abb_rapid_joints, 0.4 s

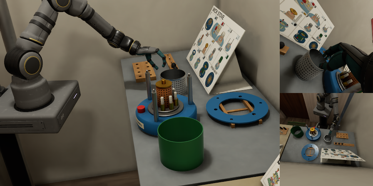R joints -59 40 -11 101 -89 45 135, 504 302 126, 43 -8 -90, 89 -16 44, 22, tips 13 22 105, 20 57 105, 5 57 105. Torso joints 567. Base. Camera 679 -1088 734, -17 87 -46, 98 14 -10
MoveAbsJ [-59.3,40.3,-11.2,100.8,-88.8,45.5,134.6], vmax, fine, tool0;
g_MoveTo 21.9;
Set_thumb [12.6,22.4,104.8];
Set_index [20.1,56.9,105.0];
Set_middle [5.5,56.9,105.3];
Set_torso [566.6];
Set_base [0.0,0.0,0.0];

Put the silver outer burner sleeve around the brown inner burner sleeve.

MoveAbsJ [-59.3,40.8,-11.2,100.5,-89.1,45.3,135.0], vmax, fine, tool0;
g_MoveTo 22.4;
Set_thumb [12.5,22.5,104.8];
Set_middle [5.4,56.9,105.3];
